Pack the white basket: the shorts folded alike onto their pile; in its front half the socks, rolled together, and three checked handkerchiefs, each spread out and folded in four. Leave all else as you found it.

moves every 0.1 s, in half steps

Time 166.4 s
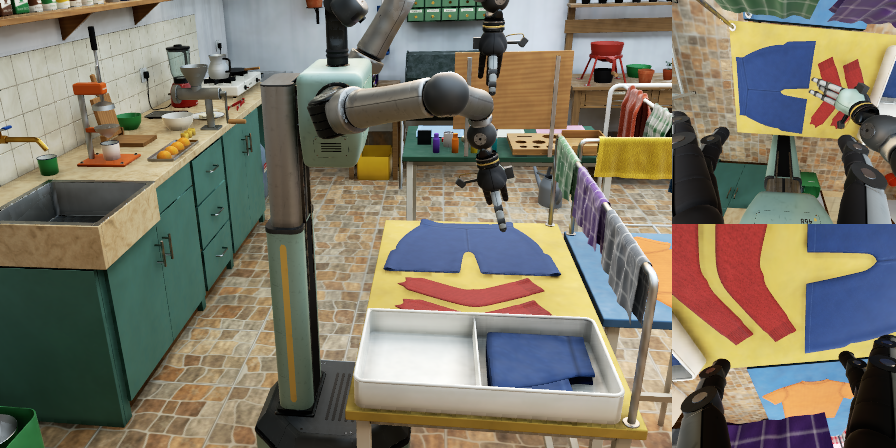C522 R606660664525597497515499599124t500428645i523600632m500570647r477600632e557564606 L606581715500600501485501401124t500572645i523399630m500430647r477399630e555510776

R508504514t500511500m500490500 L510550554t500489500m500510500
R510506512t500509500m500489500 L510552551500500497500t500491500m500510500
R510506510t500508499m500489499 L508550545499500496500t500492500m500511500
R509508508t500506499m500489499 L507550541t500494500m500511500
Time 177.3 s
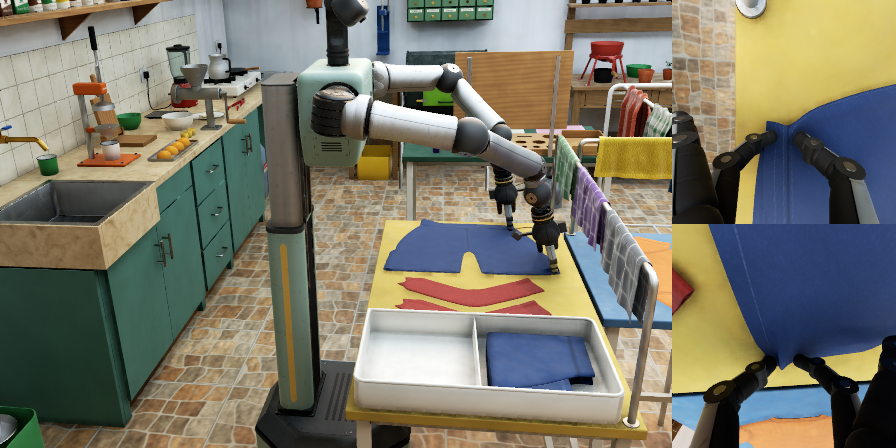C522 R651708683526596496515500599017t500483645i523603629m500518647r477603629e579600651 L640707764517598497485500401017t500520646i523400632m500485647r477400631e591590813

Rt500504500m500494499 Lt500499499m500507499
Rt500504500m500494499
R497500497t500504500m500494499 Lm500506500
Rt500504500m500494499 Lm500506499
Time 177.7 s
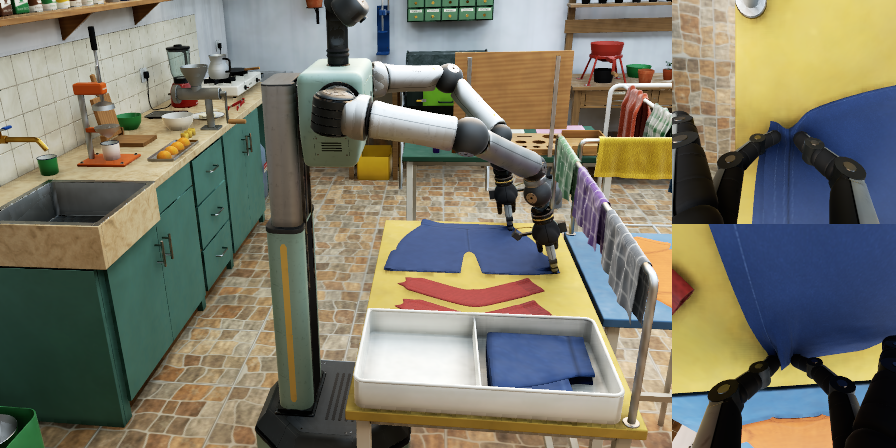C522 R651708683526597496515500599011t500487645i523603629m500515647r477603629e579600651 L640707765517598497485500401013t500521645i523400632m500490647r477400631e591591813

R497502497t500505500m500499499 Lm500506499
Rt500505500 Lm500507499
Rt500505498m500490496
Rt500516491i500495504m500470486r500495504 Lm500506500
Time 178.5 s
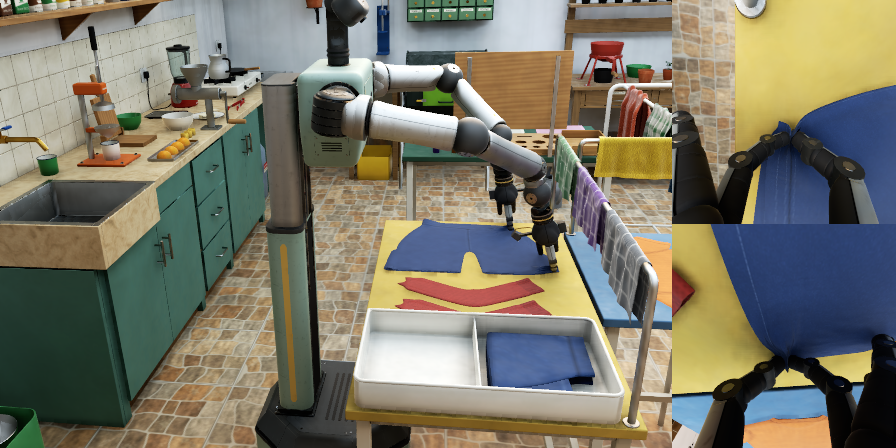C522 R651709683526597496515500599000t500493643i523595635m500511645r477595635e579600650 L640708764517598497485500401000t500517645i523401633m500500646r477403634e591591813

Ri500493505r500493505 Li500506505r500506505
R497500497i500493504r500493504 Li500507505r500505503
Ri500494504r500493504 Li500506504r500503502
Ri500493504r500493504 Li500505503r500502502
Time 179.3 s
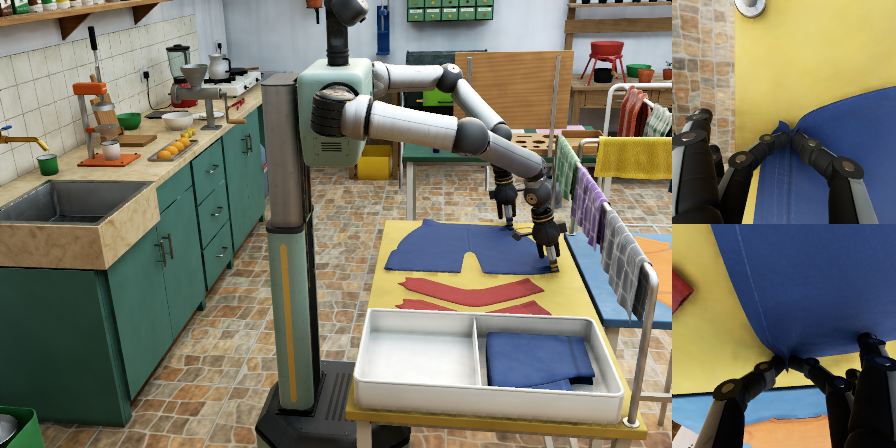C522 R651709683526597496515500599000t500493643i523586641m500511645r477580645e579600650 L640708764517598497485500401000t500517644i523416643m500500645r477416643e591591813

Ri500496502 Li500501501
Rr500499500 Li500503502
Li500503501
R497502497i500495502r500499500 Li500499499
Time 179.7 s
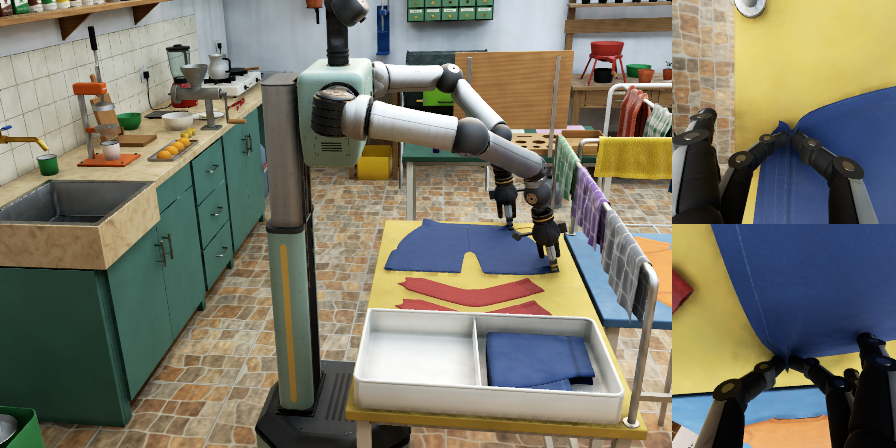C522 R651709683526597497515500599000t500493643i523586641m500511645r477578645e579600650 L640708764517598497485500401000t500517644i523419644m500500645r477413641e591591813

Rr500499500 Li500499499
Ri500494503 Li500502501
Ri500493504 Li500503501
R497500497
Li500502501
R497502497i500495502 Li500502501
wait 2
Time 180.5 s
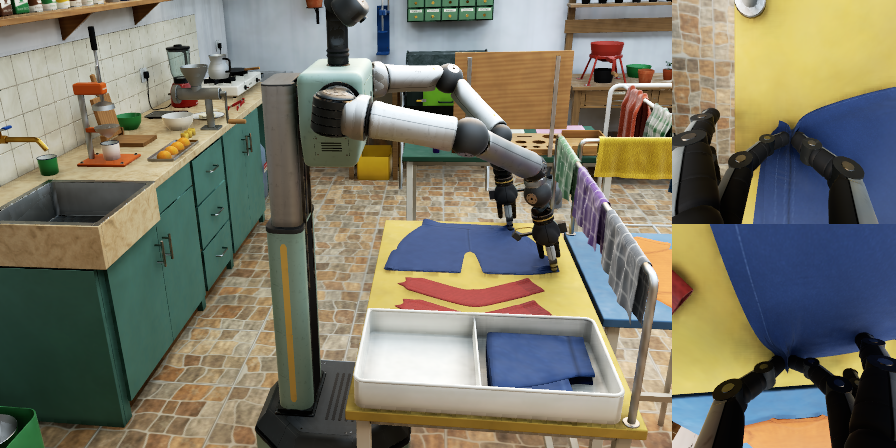C522 R652709683526597497515499599000t500493643i523584642m500511645r477577645e579600650 L640708764517598497485500401000t500517644i523422645m500500645r477413641e591591813

R496482498i500493503 L497490503
R493464498i500494503 L496480501
R493456498i500496502 L494472499
R490454500 L493470501
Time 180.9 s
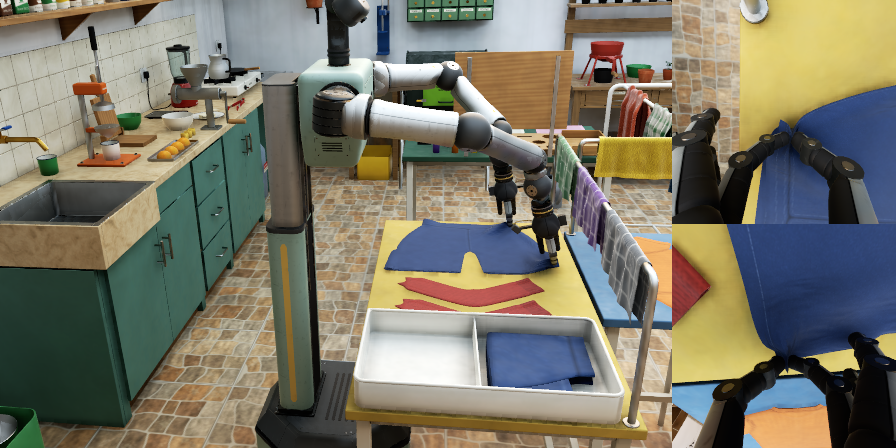C522 R651702683526596496515500599000t500493643i523578645m500511645r477577645e579596647 L639704765517598498485500401000t500517644i523422645m500500645r477413641e590588814

R488454502 L491470502
R487456500 L491472502
R487458500 L490474500
R487460500498498501500 L490476498
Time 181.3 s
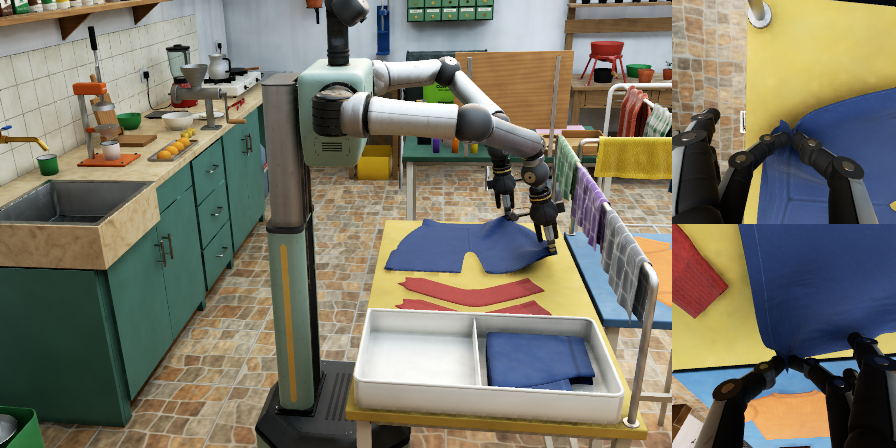C522 R648692684526596496515500599000t500493643i523578645m500511645r477577645e579590643 L638698765517598498485500401000t500517644i523422645m500500645r477413641e589585817

R483462501 L489474499
R480460501500500500500 L486474501502500499500
R476462502e496474485 L484474503500500497500
R474462503e497472490 L483474501
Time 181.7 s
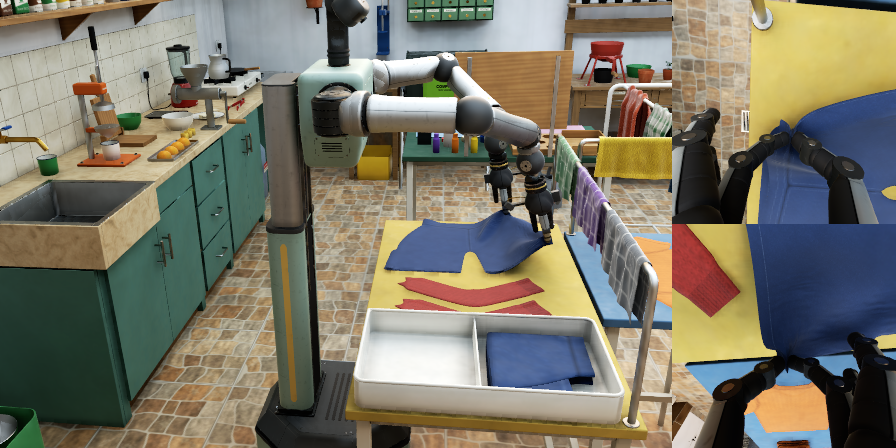C522 R644684684526596496514501599000t500493643i523578645m500511645r477577645e578584640 L635693765519598498485501401000t500517644i523422645m500500645r477413641e588582820

R473462504 L481476502
R471464503499500498500 L482478499499500498500
R468468502 L480478501
R467468503 L481480502500500497500
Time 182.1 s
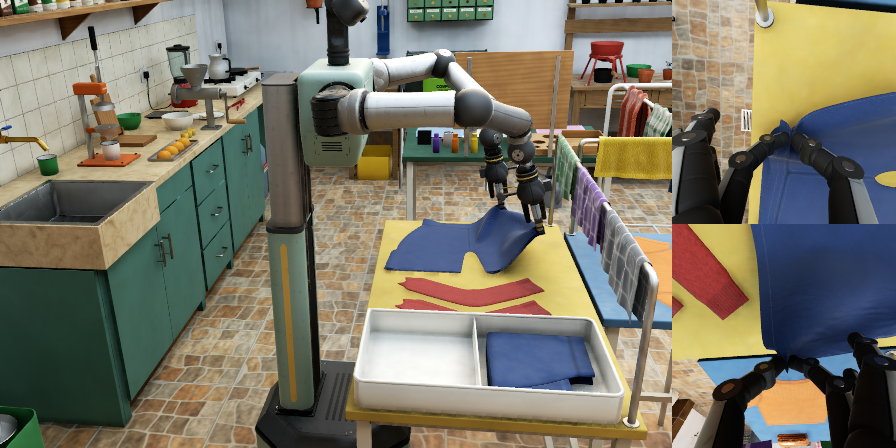C522 R638677685527596495514501599000t500493643i523578645m500511645r477577645e576579636 L631688766519598497485500401000t500517644i523422645m500500645r477413641e585579823

R467470503502500499500 L481484502
R467472503 L480484501
R467476503 L483486501500500497500
R467476506 L484488500
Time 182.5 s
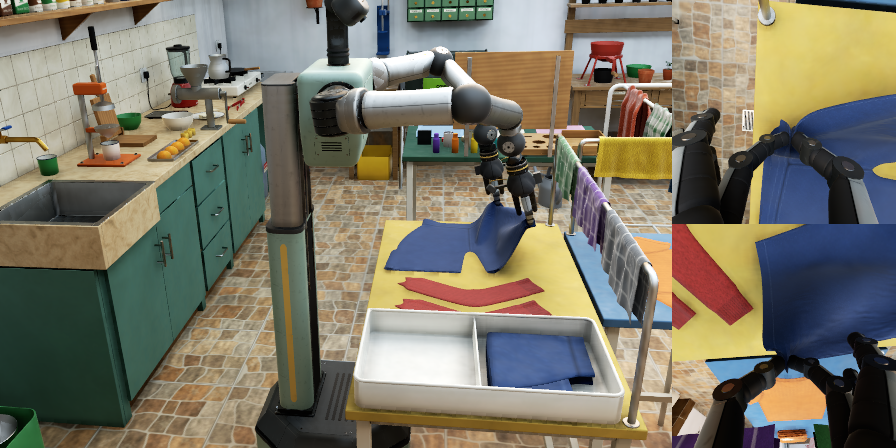C522 R631671686527596496514500599000t500493643i523578645m500511645r477577645e575575632 L628685766521598497485501401000t500517644i523422645m500500645r477413641e584578826

R465476505499502498500 L483490501500500497500
R463478504 L483488501
R460480504e494482492 L483488501499500498500
R460480504 L484488500499500496500
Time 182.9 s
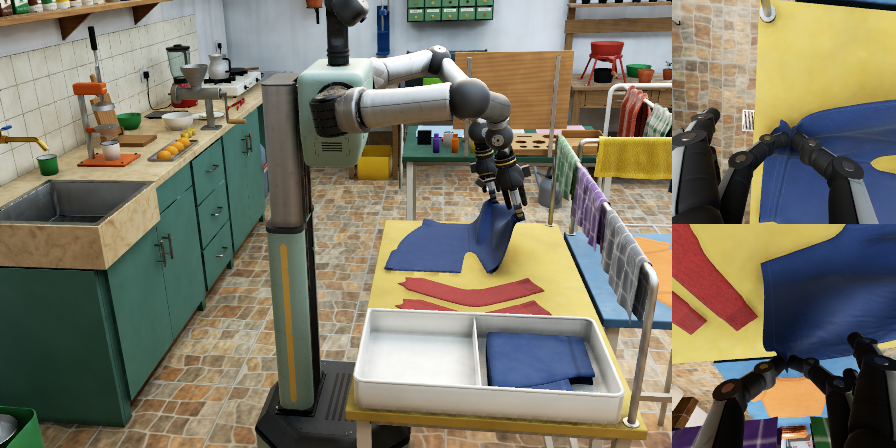C522 R624667687528596495515501599000t500493643i523578645m500511645r477577645e573572629 L625683767523597497485500401000t500517644i523422645m500500645r477413641e582577828

R460480504499500498500 L484490503
R458482505 L483492501500500497500
R457484507e495476497 L483494501
R457486507502500499500e494468502 L484494500500500497500
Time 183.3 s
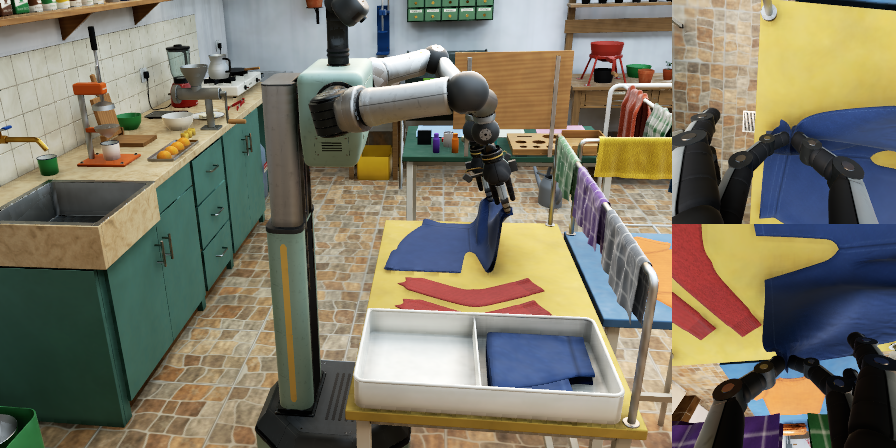C522 R615663689529595495515501599000t500493643i523578645m500511645r477577645e572568628 L622682767525597497485501401000t500517644i523422645m500500645r477413641e580577830

R457486507e494474502 L486496501499500496500
R455488505499500498500e497484503 L484496503
R473492501 L490496500
R490498500
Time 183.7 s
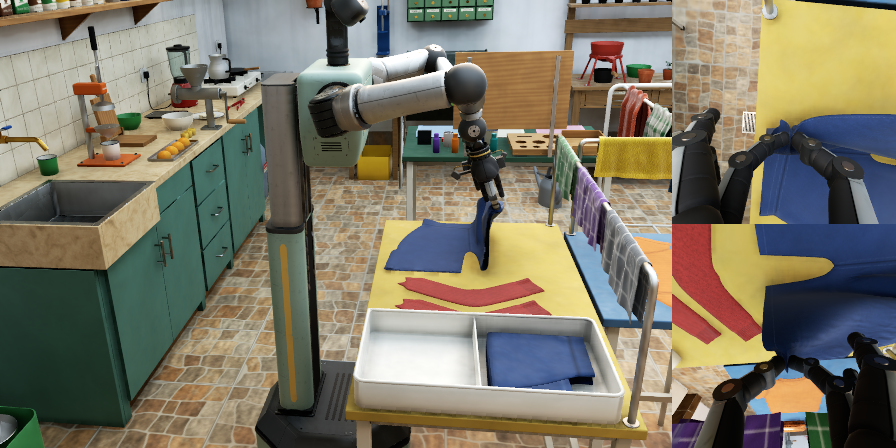C522 R608661690531595494515501599000t500493643i523578645m500511645r477577645e571563628 L619681768527596497485501401000t500517644i523422645m500500645r477413641e579577832

R499500498501500502500
R499500498
hold
hold
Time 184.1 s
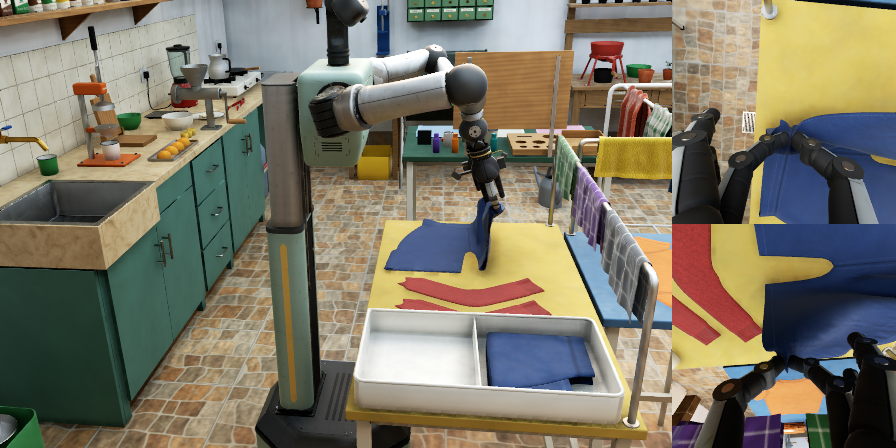C522 R608661690530595495515501599000t500493643i523578645m500511645r477577645e571564628 L620682767527596497485501401000t500517644i523422645m500500645r477413641e579577832

hold
L497498500
hold
hold
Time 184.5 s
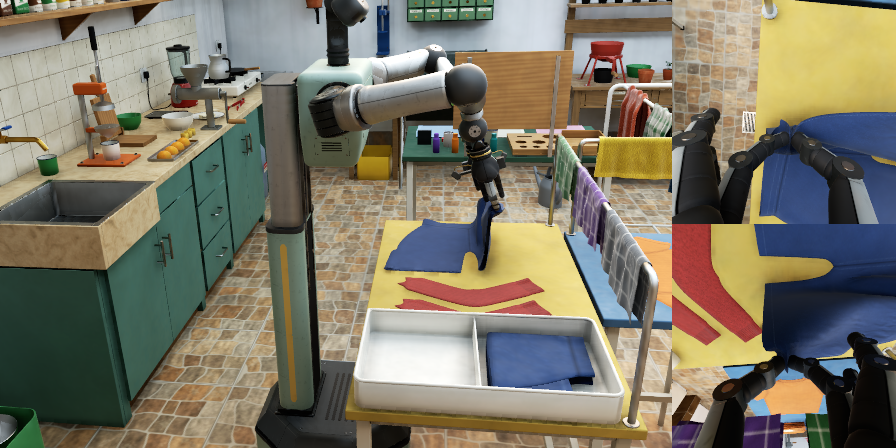C522 R608661690530595495515501599000t500493643i523578645m500511645r477577645e571564628 L620682768527596497485501401000t500517644i523422645m500500645r477413641e579577832

hold
hold
hold
B494500500
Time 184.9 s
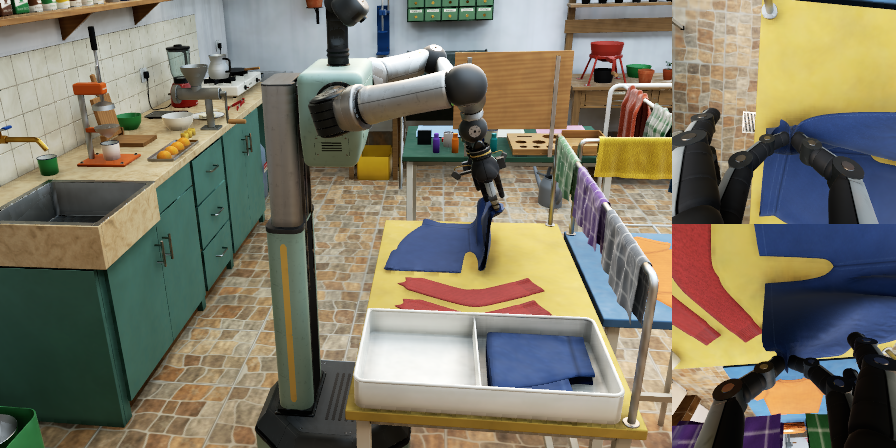C522 R608661690530595495515501599000t500493643i523578645m500511645r477577645e571564628 L620682768527596497485501401000t500517644i523422645m500500645r477413641e579577832

B481500500
B465500500
B453500501
B448501501
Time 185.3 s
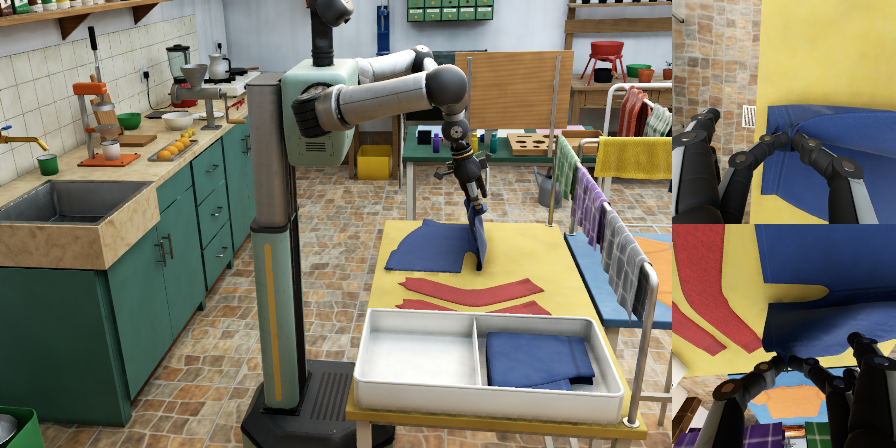C522 R592661692530595495514501599000t500493643i523578645m500511645r477577645e558563630 L603682770527596497486501401000t500517644i523422645m500500645r477413641e566577834

B452501501
B462500500
B476500500
hold
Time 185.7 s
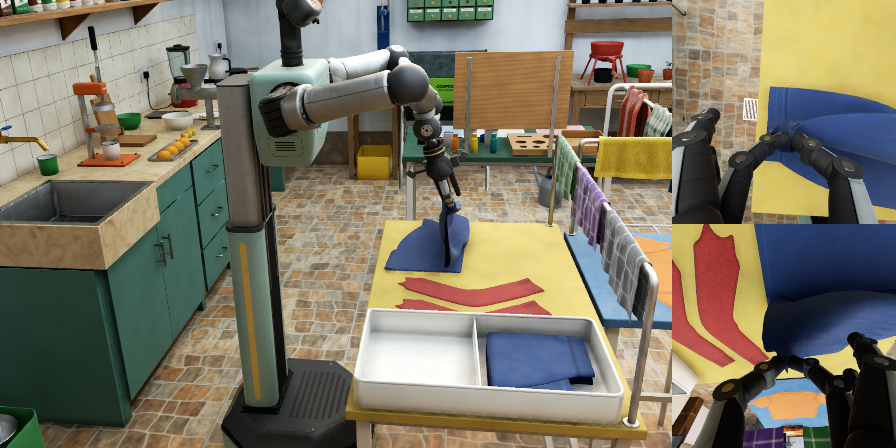C522 R576661695530595495514501599000t500493643i523578645m500511645r477577645e541564633 L588681773527596497486501401000t500517644i523422645m500500645r477413641e549577836

hold
hold
hold
hold
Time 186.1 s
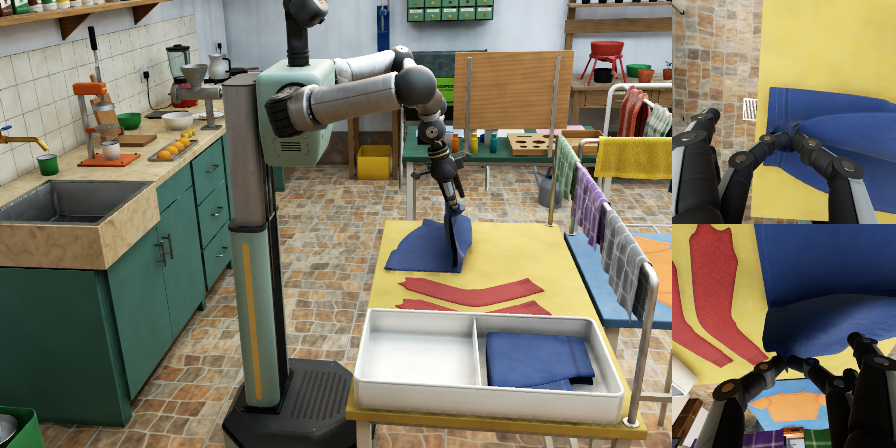C522 R579662694530595495515501599000t500493643i523578645m500511645r477577645e541564633 L591682772526596497486501401000t500517644i523422645m500500645r477413641e549577836

hold
hold
hold
hold
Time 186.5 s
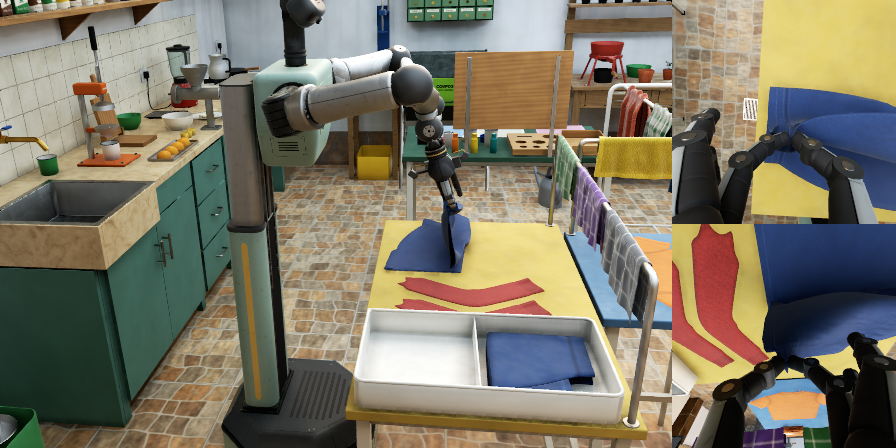C522 R578661695530595495514501599000t500493643i523578645m500511645r477577645e541564633 L589682773527596497486501401000t500517644i523422645m500500645r477413641e549577837

hold
hold
R499496498 L499496498 B499500500
R500498497 L502496499 B497500500
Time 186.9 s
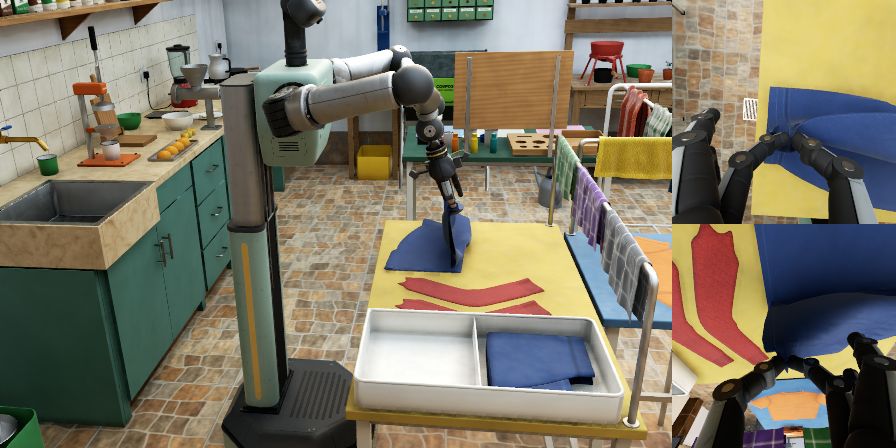C522 R578661695530595495514501599000t500493643i523578645m500511645r477577645e541564633 L589682773527596497486501401000t500517644i523422645m500500645r477413641e549577837

R505498496 L505498496 B496501500
R506498495 L506498495 B495501500
R511498494 L509498495 B494501500
R512498493 L512498496 B492502500
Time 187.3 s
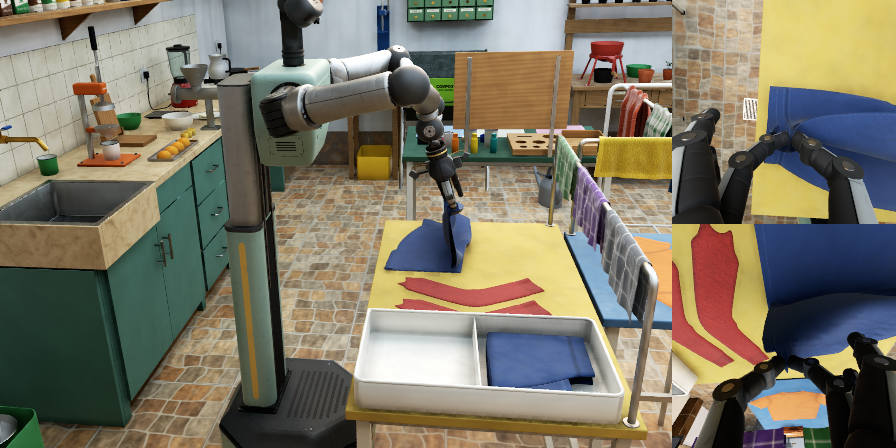C522 R578661695530595495514501599000t500493643i523578645m500511645r477577645e539564633 L589682773527596497486501401000t500517644i523422645m500500645r477413641e547577836

R512498493 L515498493 B491502500
R515498493 L517498492 B490502499
R518498491 L517496492 B489502499
R520498489 L519496492 B488503500
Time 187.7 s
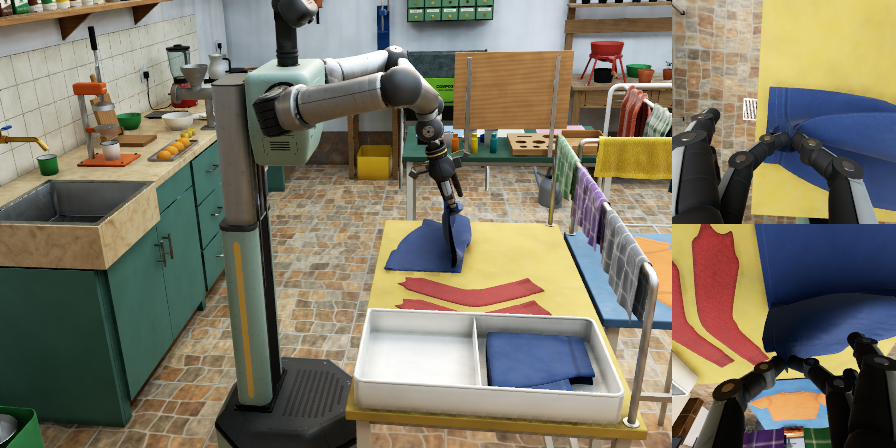C522 R578661694530595495515501599000t500493643i523578645m500511645r477577645e534565634 L589681772527596497486501401000t500517644i523422645m500500645r477413641e545577835

R522498490 L524498491 B487503500
R524498491 L524498491 B486503500
R524498491 L524498491 B485502500
R525498490 L525498490 B485503500
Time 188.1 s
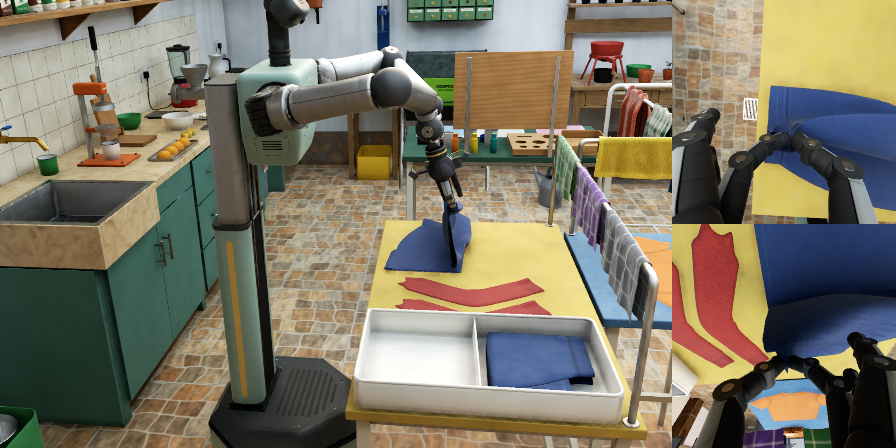C522 R578661695530595495515501599000t500493643i523578645m500511645r477577645e528565636 L589682773527596497486500401000t500517644i523422645m500500645r477413641e541577834

R527496489 L524496488 B485503499
R527498489 L525498490 B484503499
R527498489 L528498490 B484503500
R527498489e502498506 L528496490 B484503500
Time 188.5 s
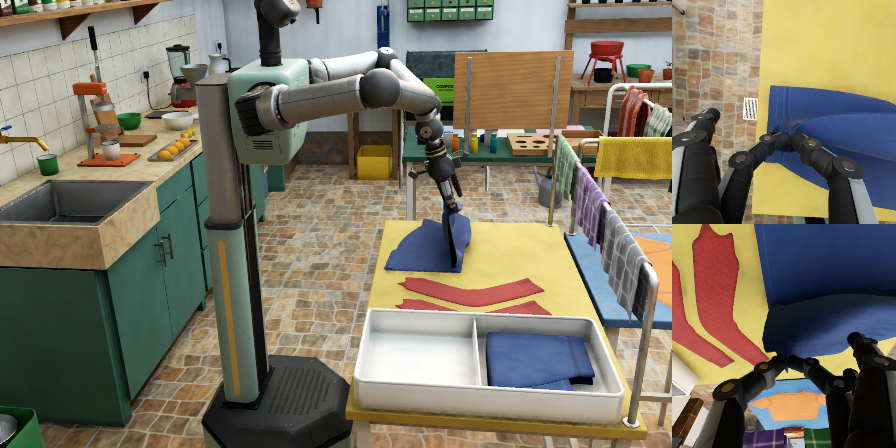C522 R578661695530595495515501599000t500493643i523578645m500511645r477577645e522566639 L589681773527596497485501401000t500517644i523422645m500500645r477413641e537577833

R528498490 L528498490 B484503499
R527498492 L525498490 B484503499
R527498489 L525498490 B484503500
R527498489 L525498490 B485503500
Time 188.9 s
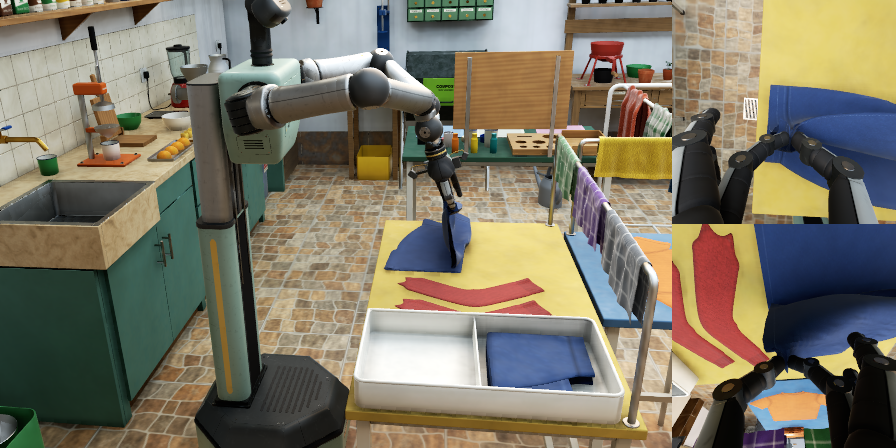C522 R577661695530595495515501599000t500493643i523578645m500511645r477577645e516566642 L588682773527596497485501401000t500517644i523422645m500500645r477413641e533578831

R524496488499498498500 L524496491 B486503500
R522498490 L524496491500498497500 B486503499
R522500492 L524498491 B487503499
R519498492 L521498491500500500500 B488503500
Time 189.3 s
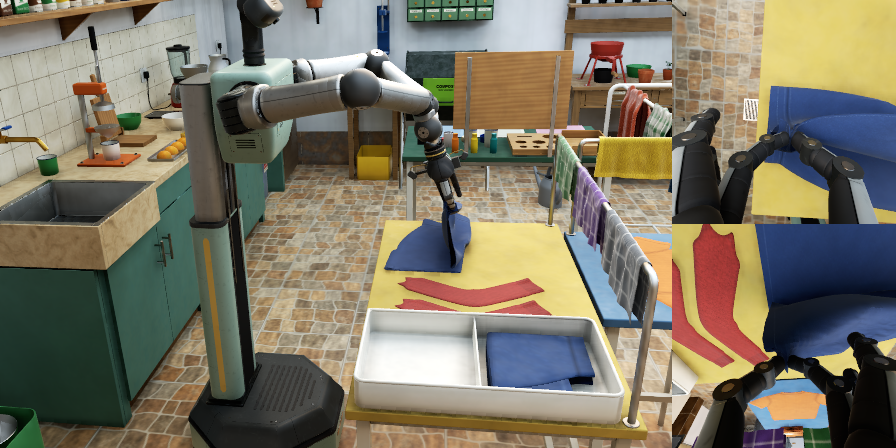C522 R577661695530595495514501599000t500493643i523578645m500511645r477577645e510567646 L589681773527596497486501401000t500517644i523422645m500500645r477413641e529578829

R519498492 L519498492 B488502500
R517498492 L516498495 B489502500
R514498492 L513498494 B491502500
R512496493 L511498494 B492501500
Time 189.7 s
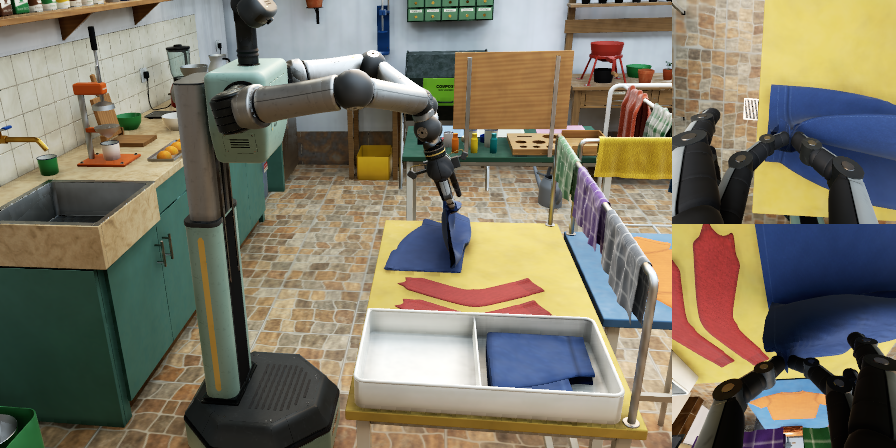C522 R577661695530595495514501599000t500493643i523578645m500511645r477577645e506568649 L588681773527596497486500401000t500517644i523422645m500500645r477413641e526579827

R510498497 L510498497 B493501500
R506498495 L507498497 B495501500
R505498496 L505496496 B496501499
L503498497
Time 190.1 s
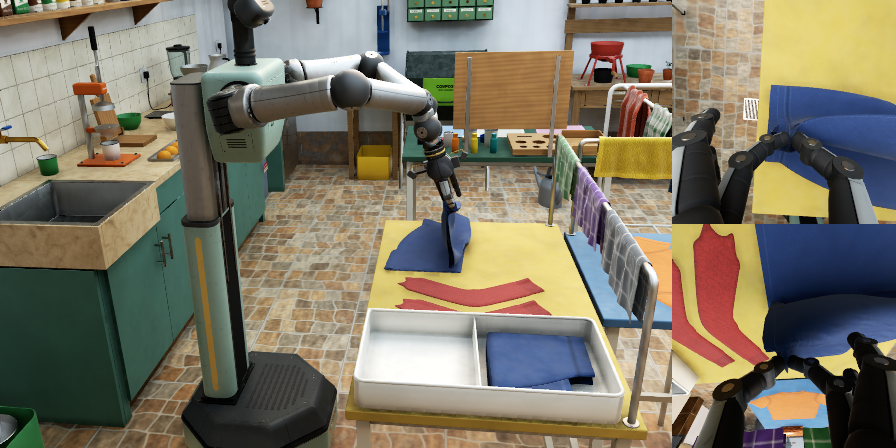C522 R577661695530595495514501599000t500493643i523578645m500511645r477577645e504568650 L588682773527596497485500401000t500517644i523422645m500500645r477413641e524579826

hold
hold
hold
hold
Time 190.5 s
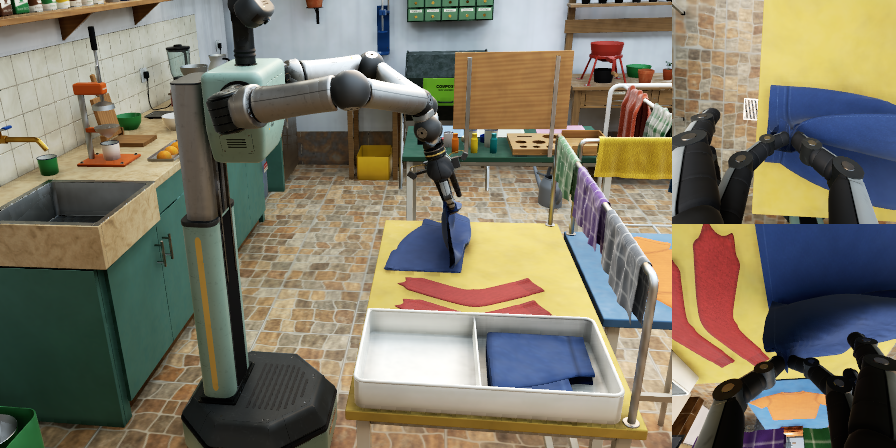C522 R577662695530595495514501599000t500493643i523578645m500511645r477577645e504568650 L588682773527596497485501401000t500517644i523422645m500500645r477413641e524579826

hold
hold
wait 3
Re503522497
Re504540492
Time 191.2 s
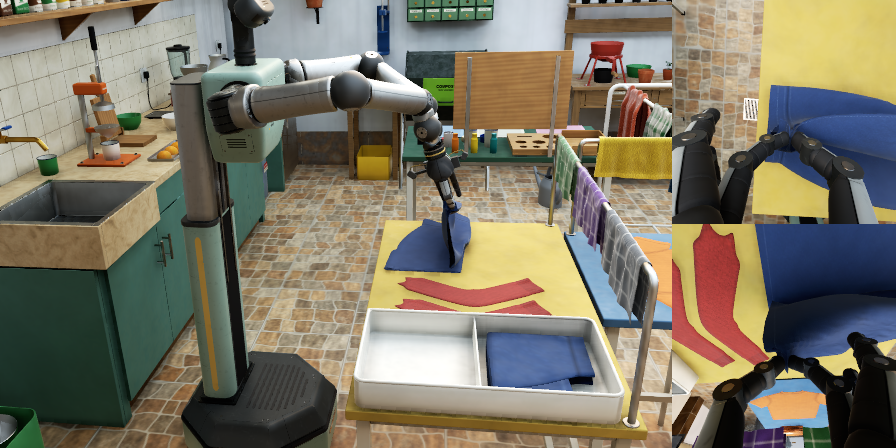C522 R577661695531595495514501599000t500493643i523578645m500511645r477577645e504570650 L588682773527596497485500401000t500517644i523422645m500500645r477413641e524579826

Re504544492
Re503542495
R487504500499500496500 L493500501499500496500
R467512503498500488500 L484504503497500487500
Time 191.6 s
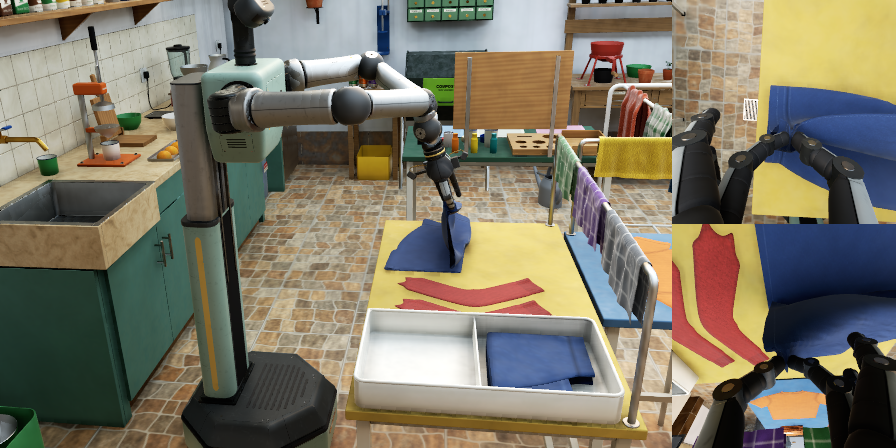C522 R576662695531595495514501599000t500493643i523578645m500511645r477577645e504577647 L588682773528596496485500401000t500517644i523422645m500500645r477413641e524579827

R454514506496500483500 L477506503498500481500
R452516508498500481500 L474506503497500480500
R455518508498500481500 L477506500497500480500
R457522504498502481500 L478508502497500480500
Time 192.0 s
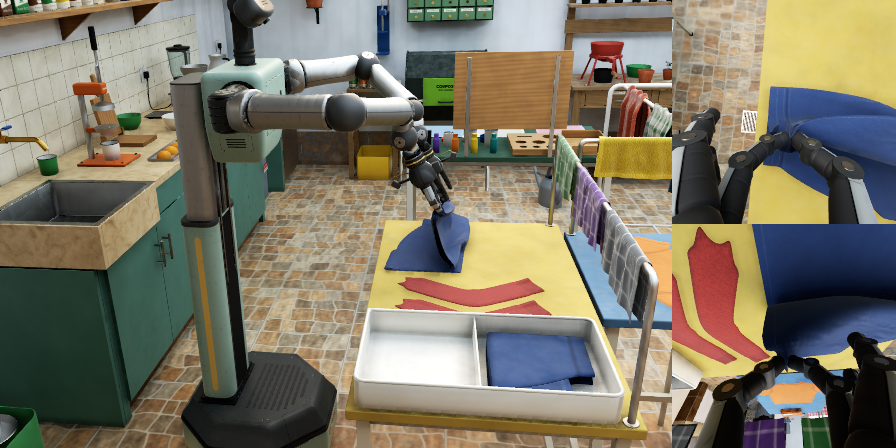C522 R568665696542590493514501599000t500493643i523578645m500511645r477577645e501580640 L584683774540591494486500401000t500517644i523422645m500500645r477413641e520581834

R457524504498502481500 L480510501497500480500
R458524505497500484500 L480510503497500480500
R459522507497500484500 L480510503497502480500
R460524504498500481500 L478510502497502480500
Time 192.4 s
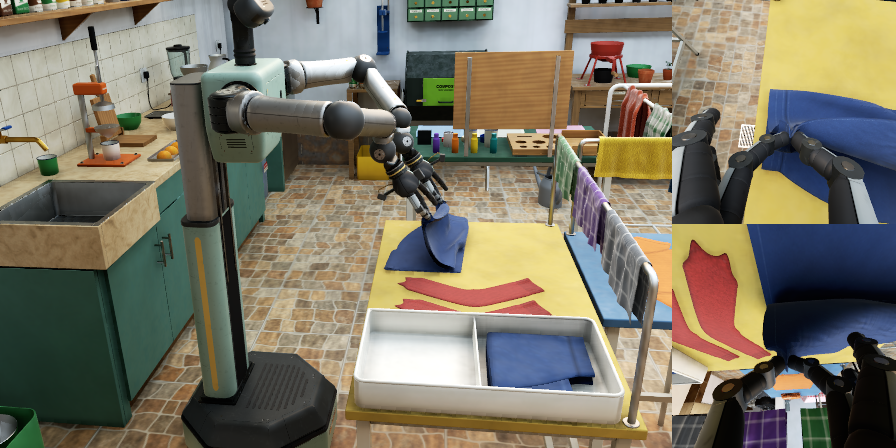C522 R559671698556583491515501599000t500493643i523578645m500511645r477577645e500584638 L580686774555583492485500401000t500517644i523422645m500500645r477413641e517584841

R461524506498500481500 L478510502497500480500
R463526504498500481500 L481510502497500480500
R463528504498500481500 L483512501498500481500
R464528506496500483500 L483514501496500483500
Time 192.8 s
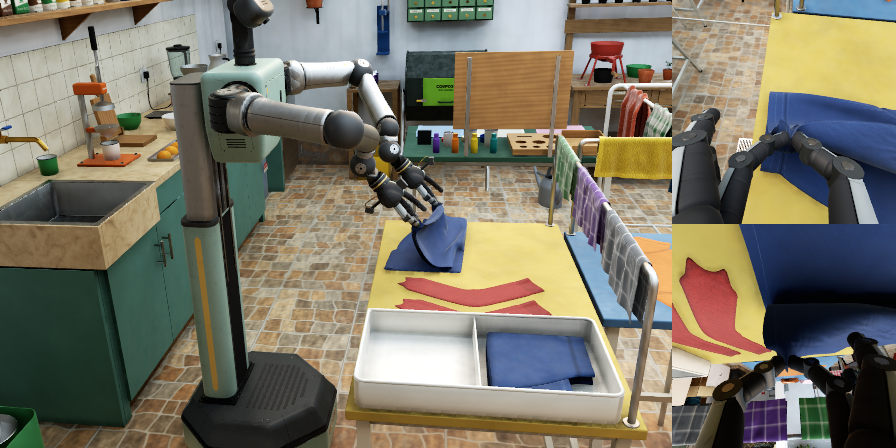C522 R552676699566575490515500599000t500493643i523578645m500511645r477577645e500591638 L577688775566575490485500401000t500517644i523422645m500500645r477413641e515589845

R463530504496500483500 L483514501496500483500e487532516
R465530505496500483500 L481512502498500481500e485536517
R467532503496500483500 L483512501498502481500
R467534506498500481500e484590513 L483514501498502481500
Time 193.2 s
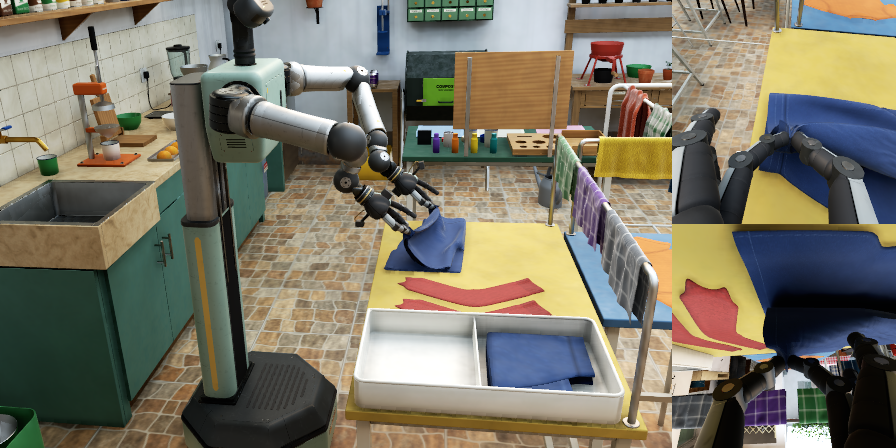C522 R544684700576564488515500599000t500493643i523578645m500511645r477577645e502601644 L573692775576564489485500401000t500517644i523422645m500500645r477413641e512595847

R468536505498500481500e459614494 L484516500495500481500
R469536499496500483500e455596492 L484516500495500481500
R467536501495500481500e475558504 L486510501496500483500e518522465
R468536505497500480500e495528519 L490508500497498487500e510528477
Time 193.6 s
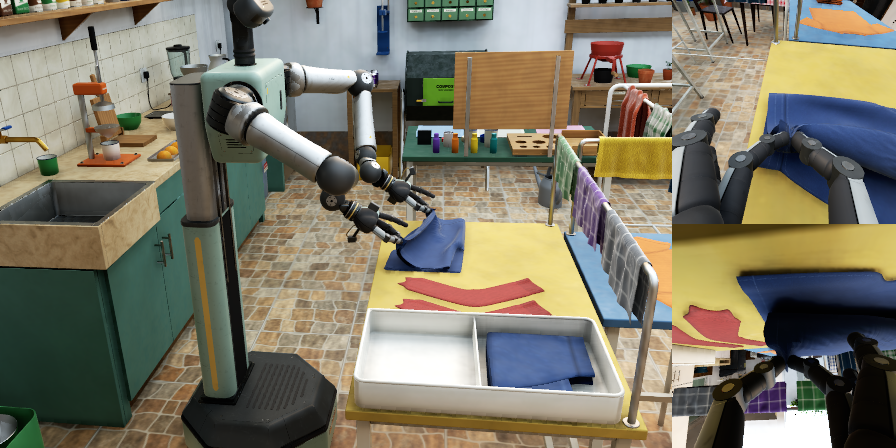C522 R539691700583555487515500599000t500493643i523578645m500511645r477577645e494622643 L571695775583555487484500401000t500517644i523422645m500500645r477413641e516598842

R475528504499500486500e508510522 L494506502498498491500e503524488
R488512502499500493500e508500514
hold
hold
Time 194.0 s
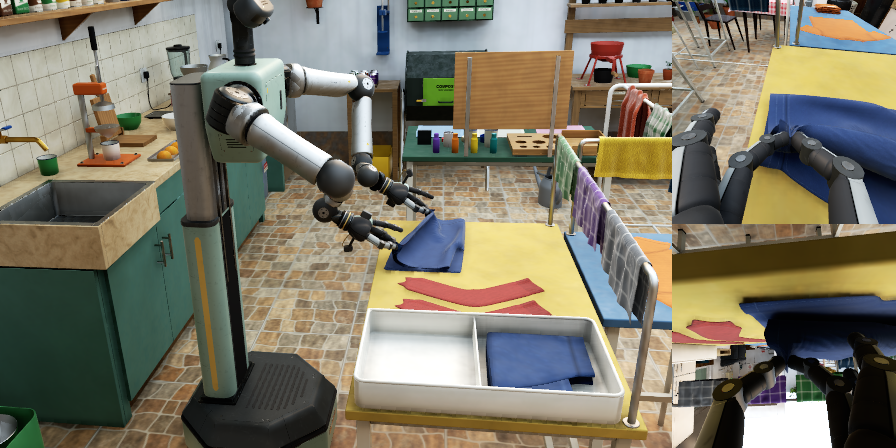C522 R535696701587547487515500599000t500493643i523578645m500511645r477577645e494624645 L570696776585550487485500401000t500517644i523422645m500500645r477413641e516601840

hold
hold
hold
R496498501 L496496501
hold
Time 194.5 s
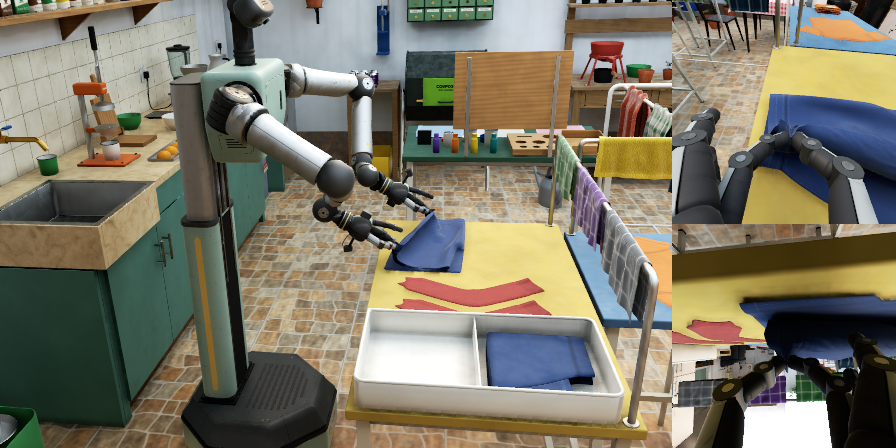C522 R535696701587547487515500599000t500493643i523578645m500511645r477577645e494624645 L570696776586550487485500401000t500517644i523422645m500500645r477413641e516601840

hold
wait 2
R510478497501500502500e509472492 L502490499501500502500
R523456494501500504500e512452477 L504484499
R531448493502500506500e509448473 L507480497500500503500
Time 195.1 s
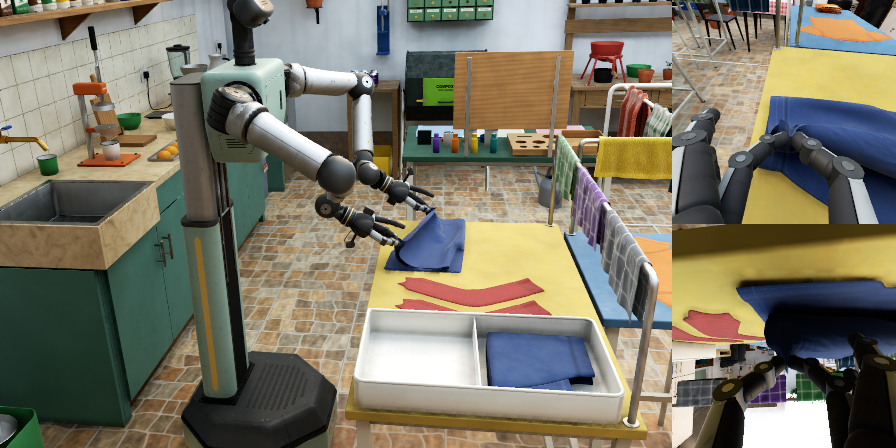C522 R538691701587548487515500599000t500493643i523578645m500511645r477577645e495619642 L571694776585551487485500401000t500517644i523422645m500500645r477413641e515600841

R531450493502500506500e504458473 L507482497501500504500
R531454493501500504500e502466480 L510482497501500504500
R531456493501500504500e503468485 L513482497
R532456492501500504500e504464489 L513482497500502503500
